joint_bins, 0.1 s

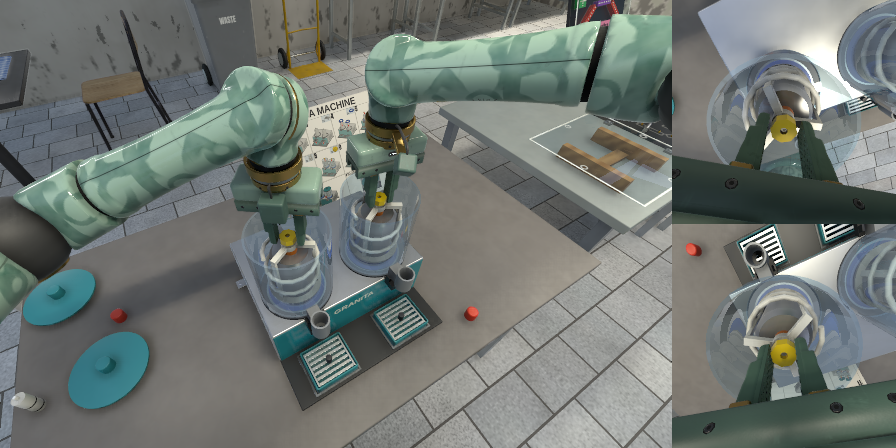R joints 110 15 -112 76 133 -89 62, 549 -75 277, -1 0 -100, -36 93 0, 24. L joints 76 21 -66 101 125 -139 -59, 463 75 277, 0 0 -100, -9 -100 0, 31. Torso joints 316. Base. Head 0 49. Camera 153 0 656, 66 0 -75, 0 -100 0

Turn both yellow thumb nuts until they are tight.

126 128 132 128 126 124 112 81 131 129 124 128 126 134 144 88 128 128 128 128 128 128
